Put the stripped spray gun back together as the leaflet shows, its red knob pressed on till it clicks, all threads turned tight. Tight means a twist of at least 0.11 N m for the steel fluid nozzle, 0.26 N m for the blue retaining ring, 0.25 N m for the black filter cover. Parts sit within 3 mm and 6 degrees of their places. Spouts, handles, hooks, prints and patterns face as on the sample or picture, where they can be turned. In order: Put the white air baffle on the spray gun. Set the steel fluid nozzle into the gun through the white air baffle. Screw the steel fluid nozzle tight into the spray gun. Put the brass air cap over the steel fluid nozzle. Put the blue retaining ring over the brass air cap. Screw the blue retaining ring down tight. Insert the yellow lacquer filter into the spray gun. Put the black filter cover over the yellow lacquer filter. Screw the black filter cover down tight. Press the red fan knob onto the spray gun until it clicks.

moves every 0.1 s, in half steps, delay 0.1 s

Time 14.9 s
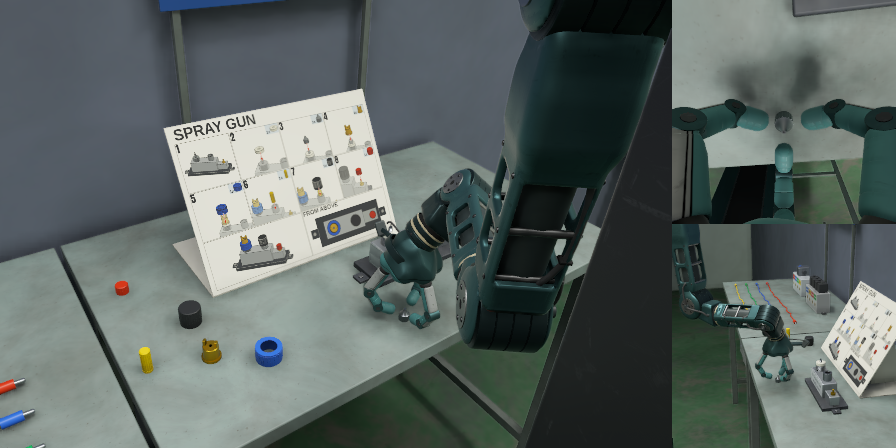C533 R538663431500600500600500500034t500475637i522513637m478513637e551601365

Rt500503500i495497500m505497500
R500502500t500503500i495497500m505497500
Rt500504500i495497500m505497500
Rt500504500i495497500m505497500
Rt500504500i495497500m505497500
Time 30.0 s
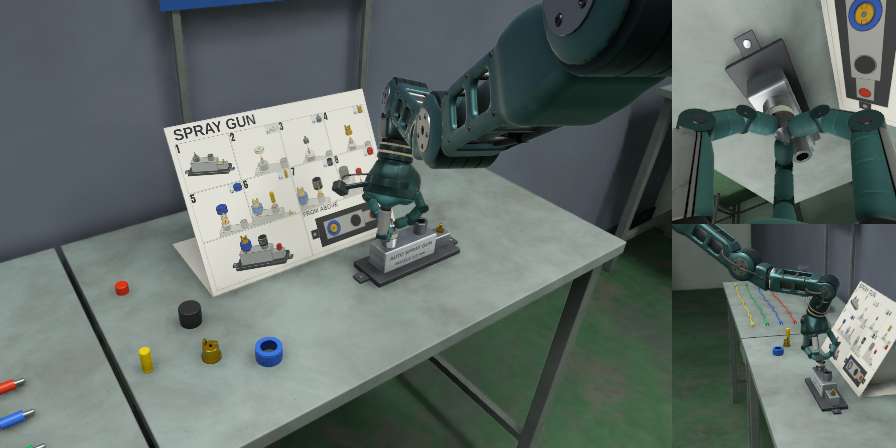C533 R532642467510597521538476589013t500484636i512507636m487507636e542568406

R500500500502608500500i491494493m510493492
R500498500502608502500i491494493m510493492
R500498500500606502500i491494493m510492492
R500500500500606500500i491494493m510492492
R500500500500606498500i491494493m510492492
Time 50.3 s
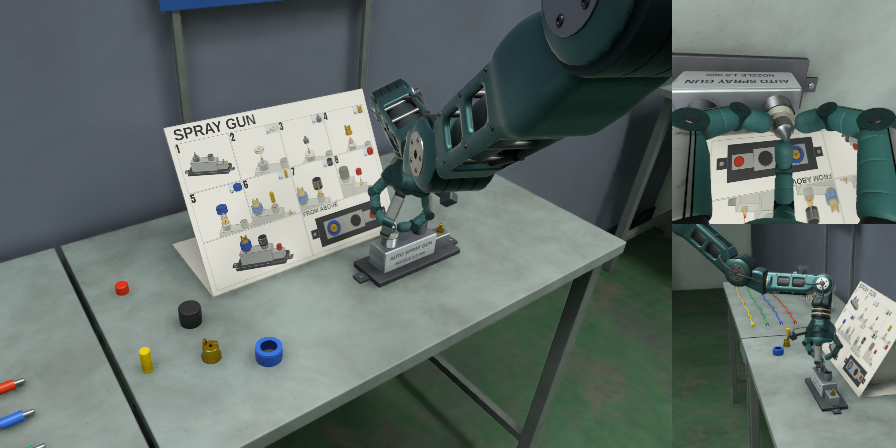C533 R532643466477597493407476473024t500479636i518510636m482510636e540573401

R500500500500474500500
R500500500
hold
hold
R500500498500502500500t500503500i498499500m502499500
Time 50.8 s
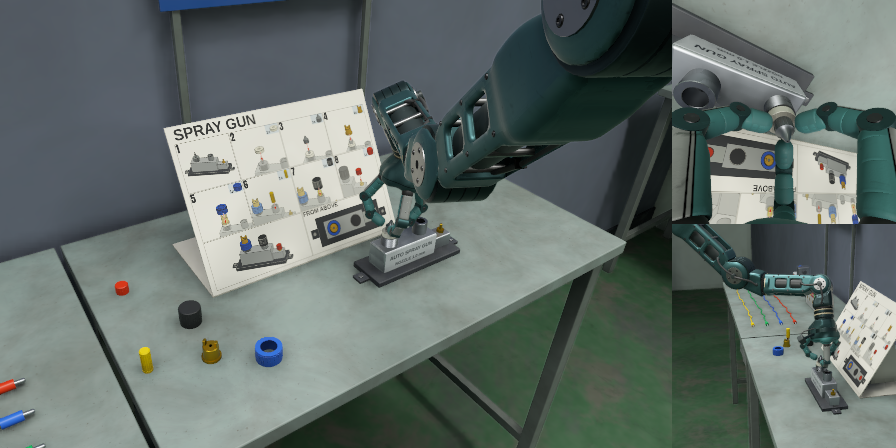C533 R532643466480597487419476446024t500479636i518510636m482510636e540575400

R500500500500506500500t500505500i496498500m504498500
R500500500500516500500t500505500
R500500500500528500500t500504500i496498500m504498500
R500500498500560500500t500504500i500500501m504498500
R500500498500590500500t500498500i501500500m502499500
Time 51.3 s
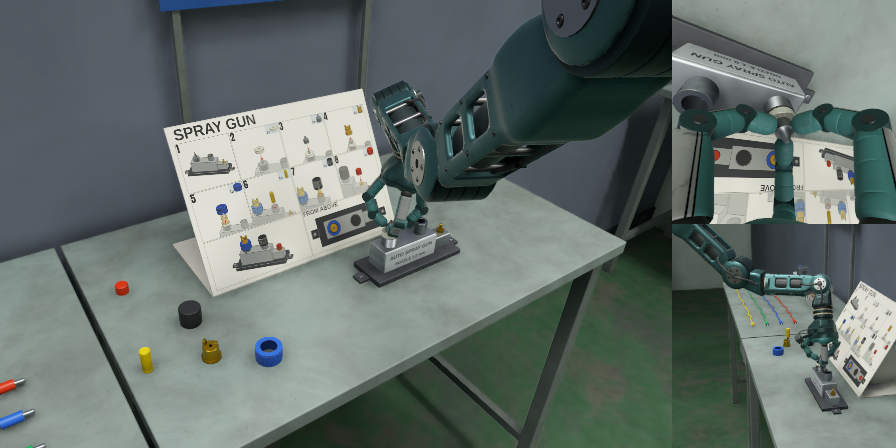C533 R532643466479597490413476456016t500484636i514508637m486508636e540575400

R498500498498606500500t500505496i491495494m508496494
R498502498498610500500t500512491i482490485m516491486
R500500500500610500500t500517487i479488481m521488480
R500500500500610500500i480489483m519489482
R500500500500610500500t500516488i482489485m518489484
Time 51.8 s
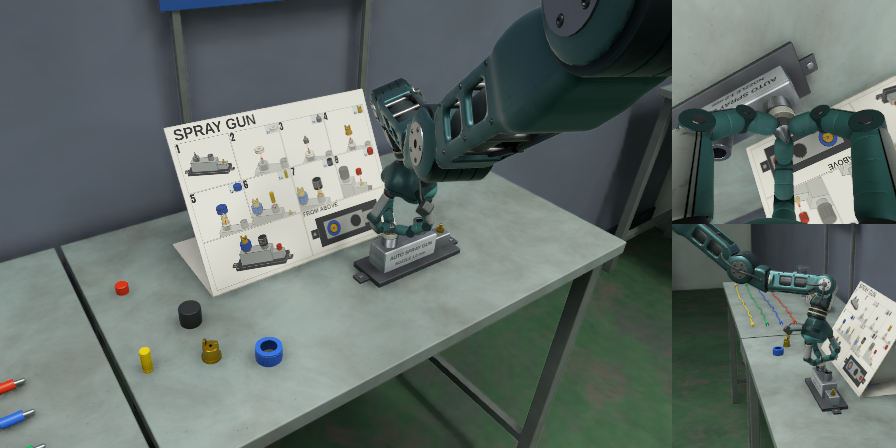C533 R532643467479597510412476542013t500484636i512507635m488507635e539570404

R500500500500610500500i482489484m518489483
R498500500500610502500i482489485m518489484
R498500500500610502500t500513491i487492489m513492488
R498500500502608502500t500513490i486491488m514491487
R498500500502610500500t500513491i486491489m514491488
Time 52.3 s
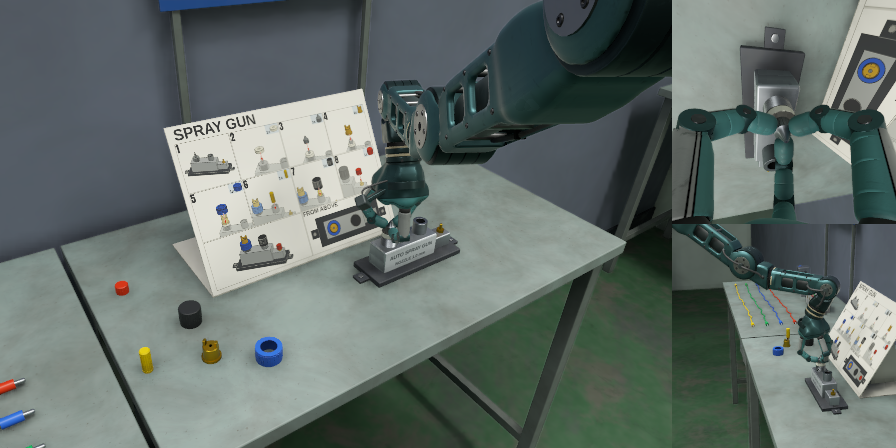C533 R532643467497597523488477596013t500484636i512507635m488507636e541566407

R498500500502610500500t500514489i485490487m515490486
R498500500500612502500t500516488i483489485m517489484
R498500502502612502500t500517487i481488483m519488482
R498502502502612500500i481488483m519488482
R498502502502610500500i481488482m519487481
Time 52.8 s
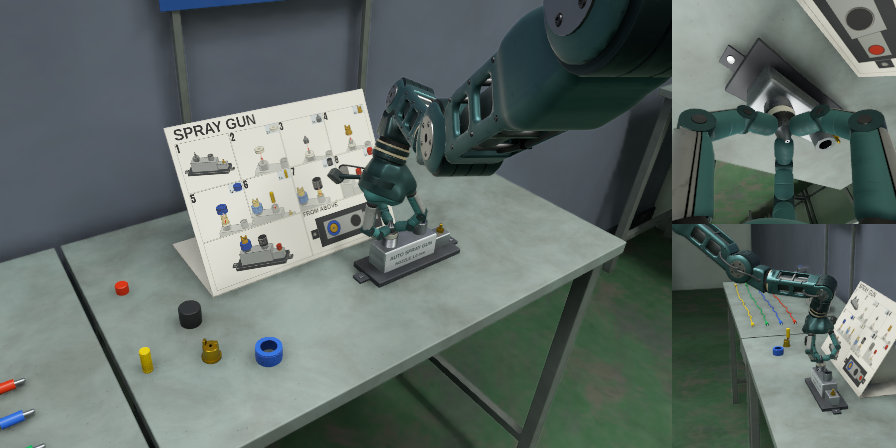C533 R533643466518597515574476563013t500485636i512507636m488507636e543570405

R500502502500608500500i481488482m520487480
R500502500500590502500i481488483m520487480
R500502500502568500500i481488483m521487479
R500504500502548500500i481488483m520487479
R502504500500534500500i481488483m521486479
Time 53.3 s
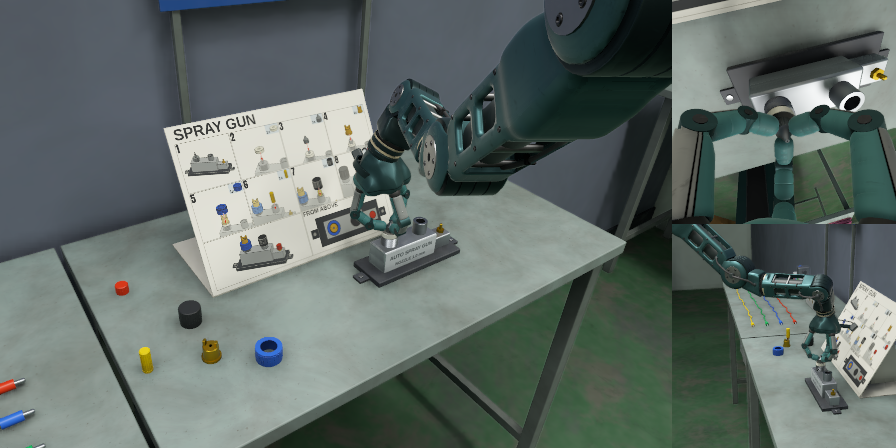C533 R532642466523597497596477487012t500485636i512507635m487507636e543574401

R502504500500518500500i481488483m521486479
R502504498500508498500i481488483m521486479
Ri481488483m521486478
Ri481488483m521486478
Rt500515489i481488483m521486478
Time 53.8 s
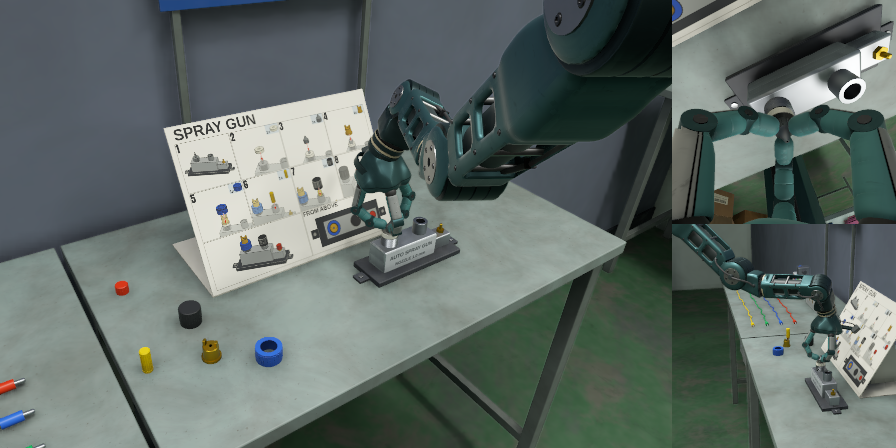C533 R532642466522597493593477472012t500486635i512507636m487508637e544575400

R502504498500502498500i481488483m521486478
R502504498500506498500i481488483m521486478
R502504498500514498500i481488483m521486478
R502504498500524498500i481488483m521486478
R502504498500536498500i481488483m521486478
R502506498500542498500i481488483m521486477
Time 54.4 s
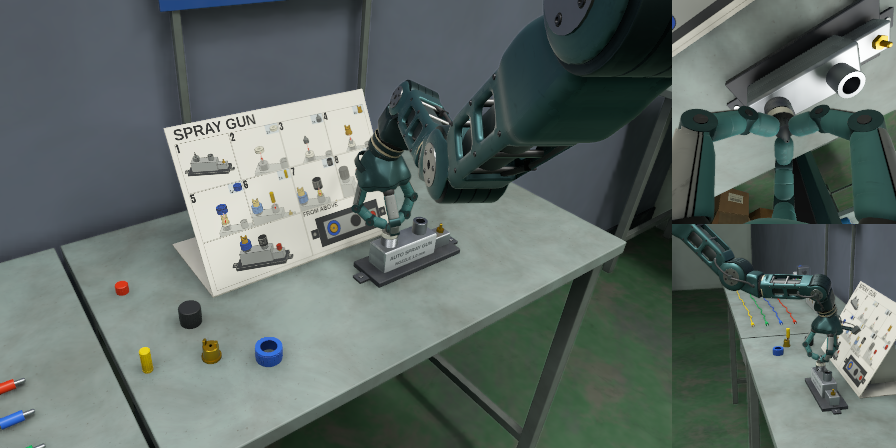C533 R532642466521597491589477460012t500486635i512507636m487508637e544575400

R500506498500530498500i481488483m521485477
R500506498i481488483m521485477
Ri481488483m521485477
Ri481488483m521485477
Rt500511492i485491488m517488483
R500504498t500504498i494497497m507495496
R500504498498500498500t500499500i500500501m500500501
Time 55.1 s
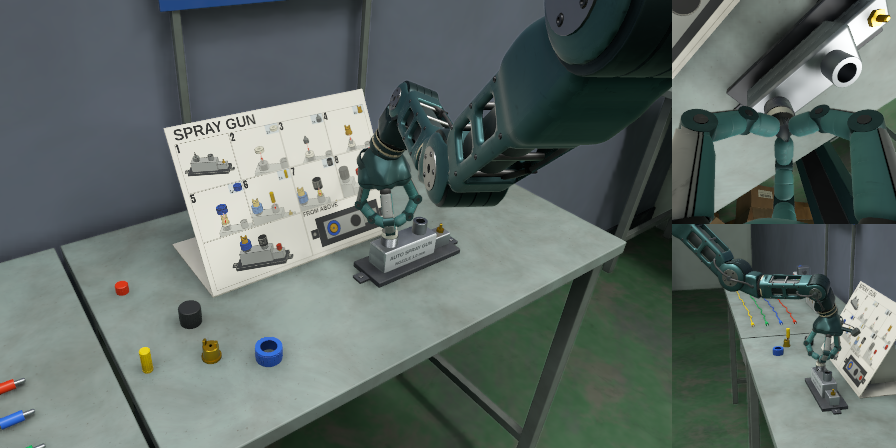C533 R533642466519597488581477446012t500486635i512507636m487508637e543576399

Ri501501500m499501500
Rt500498500i502501500m498501500
Rt500497500i503501500m498501500
Rt500495500i505503500m495503499
Rt500495501i505503501
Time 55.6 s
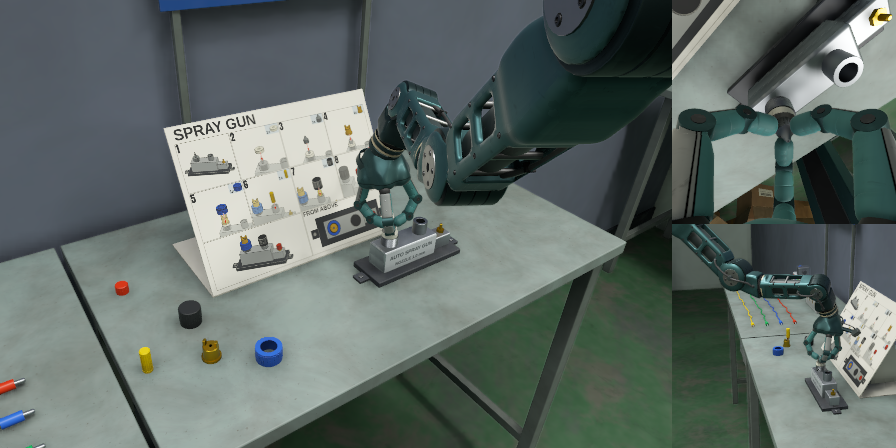C533 R532642466519597487581477446017t500484635i514508635m485509637e543576399

R502498500m498501500
R502484500
R500470498
R488462490505494503500
R476460483508486507500
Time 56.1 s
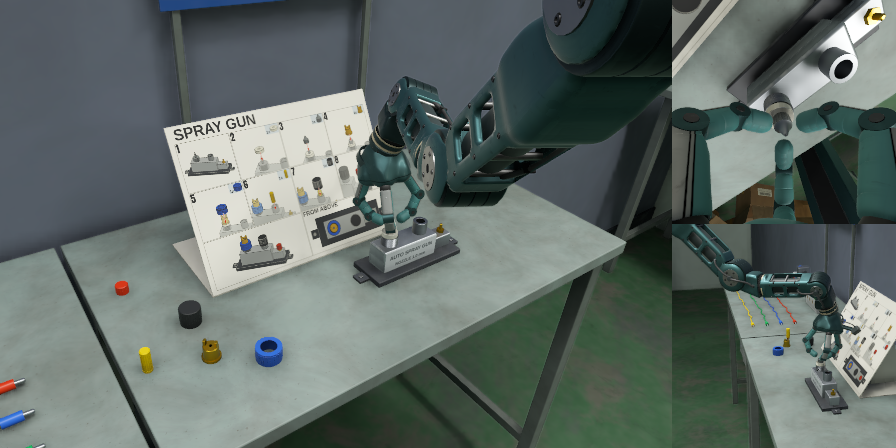C533 R532640466520597487581476446026t500479636i519511636m482511637e543576399

R470476476510478510500
R468494476513474514500
R473506477515472515500
R476508483517470513500
R480508484517470513500
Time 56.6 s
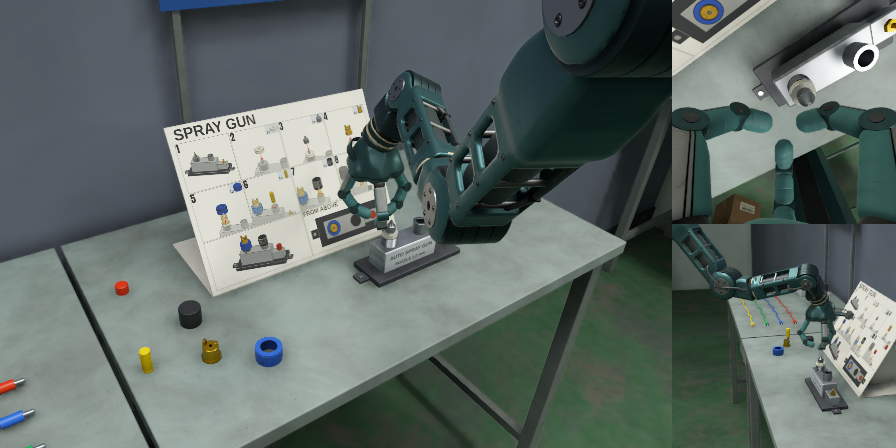C533 R525635461511599501592490461026t500479636i519511636m482511637e544584389

R480508484517472511500
R480508484519472510500
R478508484520470508500
R480510484520470508500
R480510484520472508500
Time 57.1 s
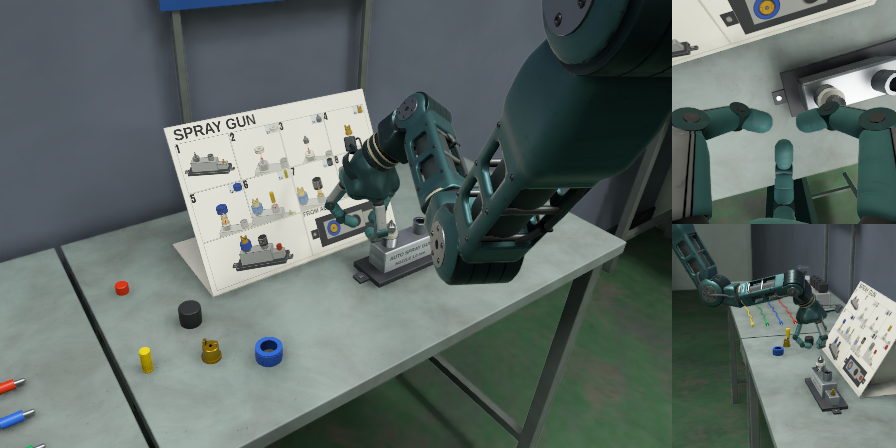C533 R519637457499598519599503487026t500479636i519511636m482511637e545591379

R478512482522474506500
R476512483521474504500
R475512481519476502500
R473512481515480503500
R476512483511488502500
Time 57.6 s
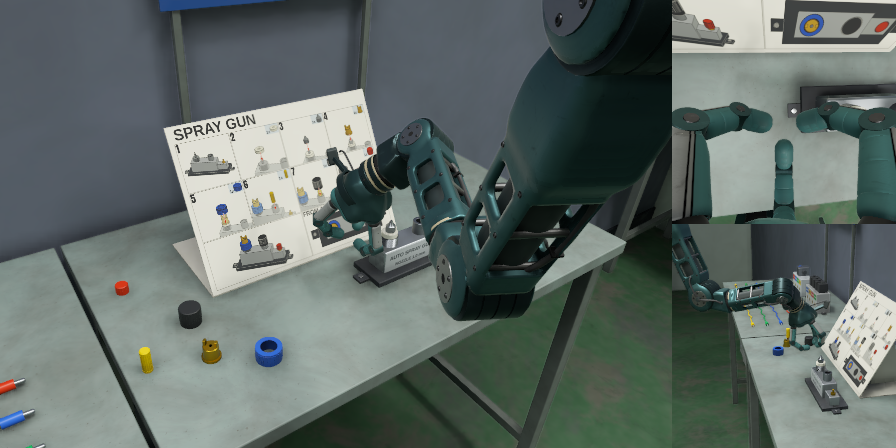C533 R513639453488593536599508512026t500479636i519511636m482511637e546595370

R481510486506494501500
R488506492
hold
hold
hold
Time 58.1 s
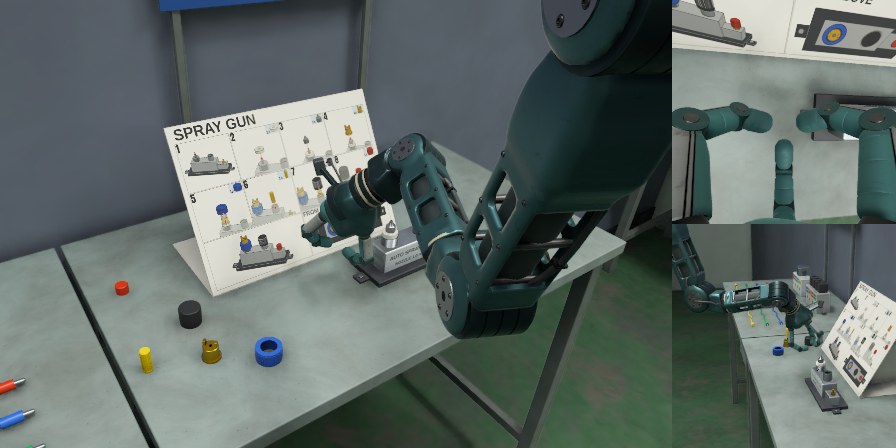C533 R509641451485591540598508519026t500479636i519511636m482511637e546596366

Rt500497502i502501502m498501502
Rt500485511i513508511m487508511
Rt500464517i533519518m467519517
Rt500451513i546526513m454527513
Rt500459505i540523504m460523504
Rt500473499
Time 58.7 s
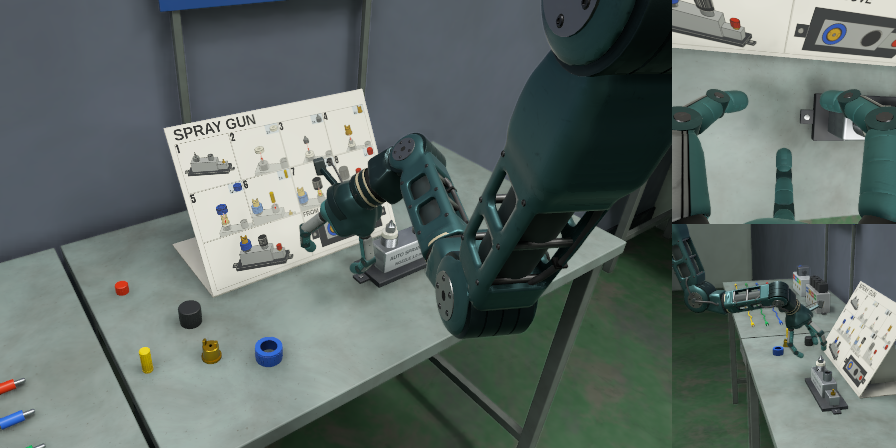C533 R509641451485591540598508519098t500443654i550529655m450529655e546596366

hold
hold
hold
R490500490500498500500t500510499i495497499m504498499
R477498478500496498500t500513499i490494499m509495499
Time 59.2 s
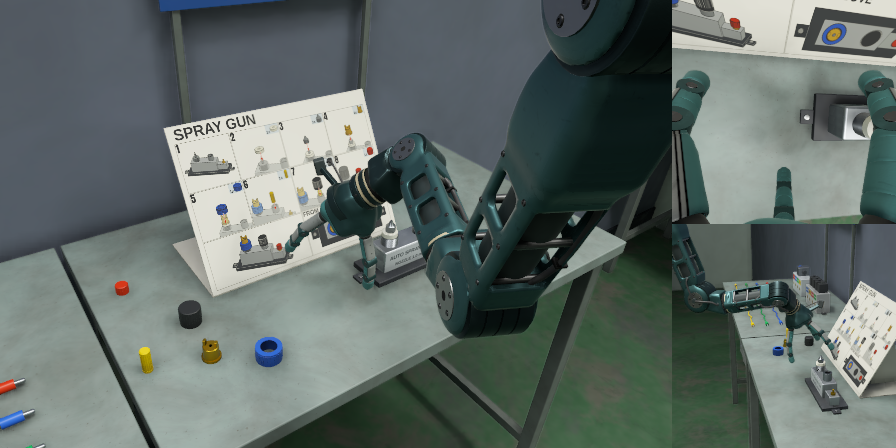C533 R509641451485591540598508519148t500416653i573542653m428542653e546596366

R461496461499490496500t500511499i491495499m509495499
R446494448496482493500t500507500i491495500m510494500
R441492445496476491500t500505500i490494500m510494500
R444494449496470491500t500505500i489494500m511494500
R451496453496468491500t500505500i490494500m510494500
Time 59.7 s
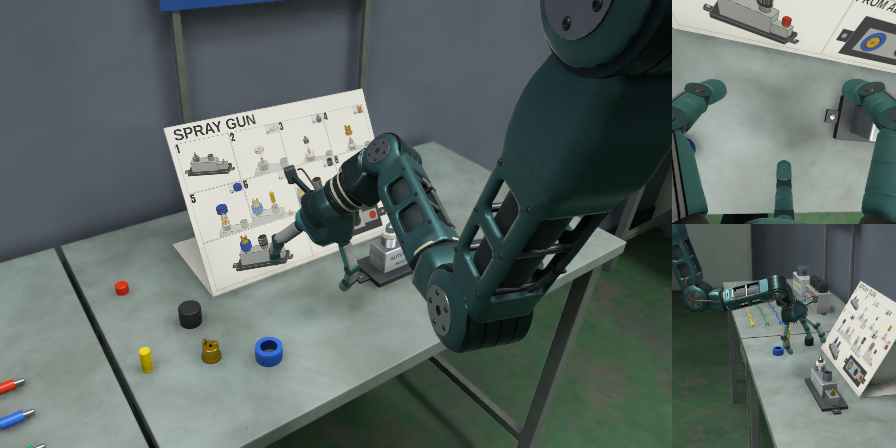C533 R498640440485592537595503530118t500432652i558534653m442533653e543597362

R454496459496466491500t500506500i490494500m510494500
R459498462496466493500t500507500i490494500m510494500
R460498464498466492500t500508500i490494500m510494500
R460498464498468492500t500509500i490494500m510494500
R461498463496468491500t500509500i490494500m510494500
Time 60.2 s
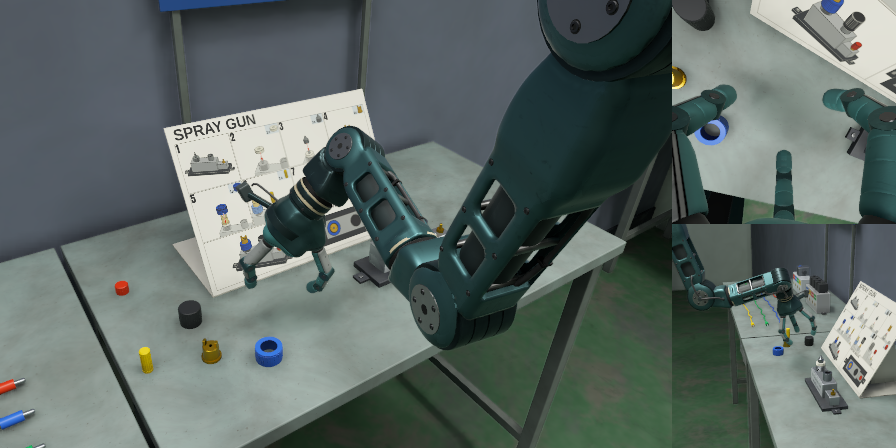C533 R486639429483594530582497557087t500442652i542524652m458524652e539597364

R462500465494468489500t500509500i490494500m510494500
R462500467494468489500t500511500i496497500m504497500
R462500465491470488500t500512500i496498500m504498500
R462502465489472486500t500508500i499500500m501500500
R460504466486472484500t500506499i489493497m511493497
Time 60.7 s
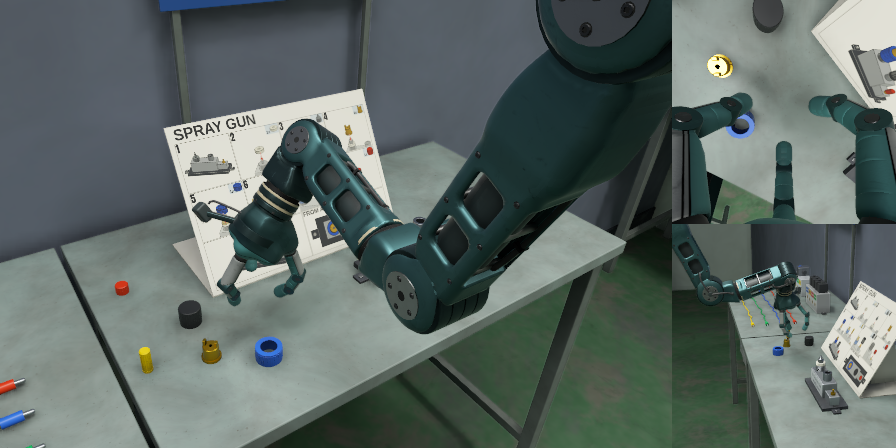C533 R476639419485597520562493578059t500459653i531518653m469518653e532594367

R458506464485474485500t500502500i499499500m501500500
R455510461483476485500t500505499i495497499m505497499
R455516461483478485500t500502500i504502501m496503501
R460528464487482488500
R467538472490488492500i504502501
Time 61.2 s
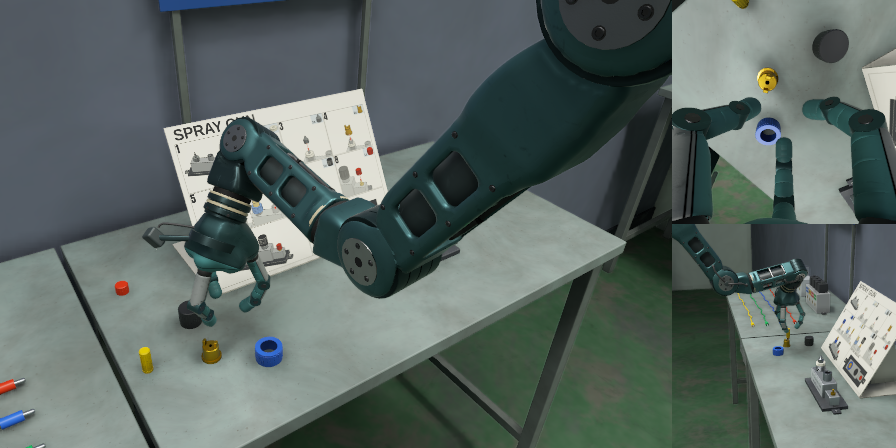C533 R465642409496600504541498591046t500466652i526515652m474515652e519587374

R482536483
R495526495
R502514500
R502506500500500500500
R500500500
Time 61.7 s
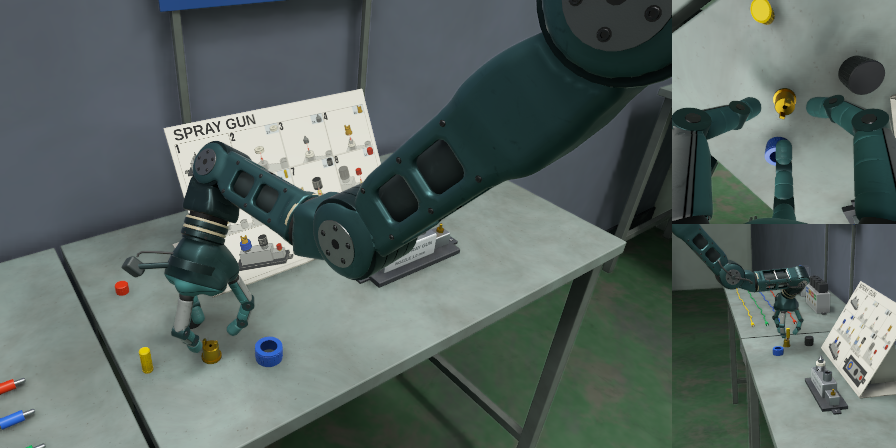C533 R461650405500600500536500593051t500466652i529517653m471517652e514584375

hold
hold
hold
R500506500t500504500i496497500m504498500
R498516502
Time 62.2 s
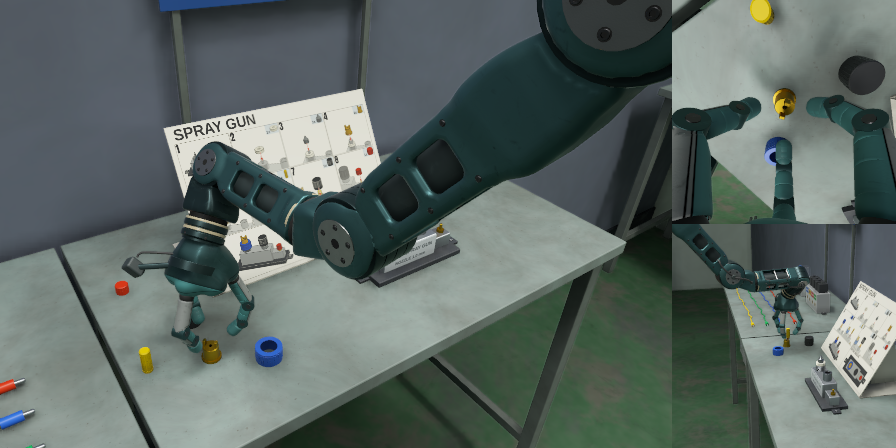C533 R461650405500600500536500593051t500466652i529517653m471517652e514584375

R498526502t500504500i495497500m504498500
R498534500t500504500i495497500m504498500
R500536500t500504500i496497500m504498500
R500530500t500504500i495497500m504498500
R500520500t500504500i495497500m504498500
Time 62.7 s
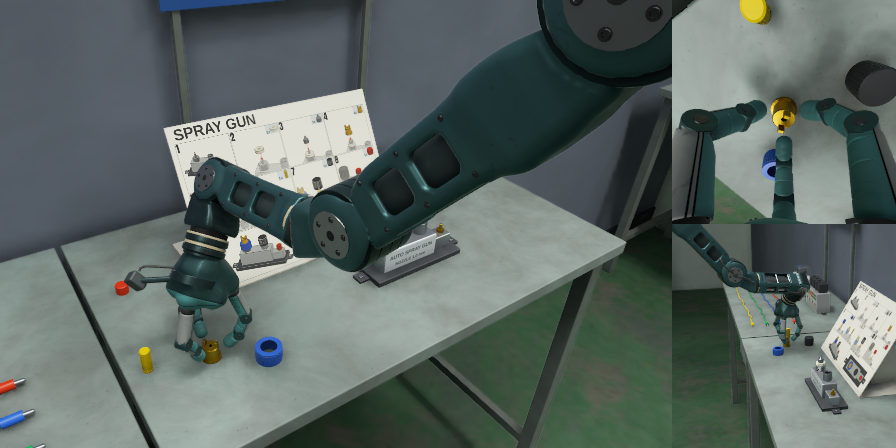C533 R461657405500600500536500593037t500472652i523513653m476514652e512582377

R500512500t500504501i495497500m504498501
R500506500t500504501i495497500m504498501
Rt500504500i495497500m504497500
Rt500506500i495497500m506497500
Rt500506500i497498500m506497500
